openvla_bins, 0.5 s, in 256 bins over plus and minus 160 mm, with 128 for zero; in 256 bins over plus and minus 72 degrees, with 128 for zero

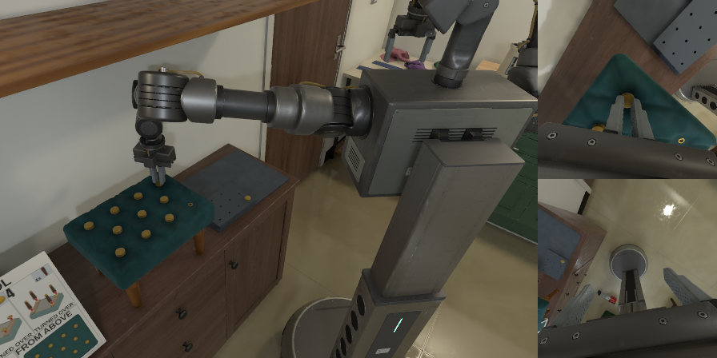R 430 -384 1115, -7 77 64, 99 -4 15, 110. L -344 0 1104, -8 76 64, 98 17 -8, 13. Base. Camera 970, 6 -77 -64

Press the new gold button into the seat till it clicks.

128 128 128 128 128 128 255 141 104 118 128 128 128 85 128 128 128
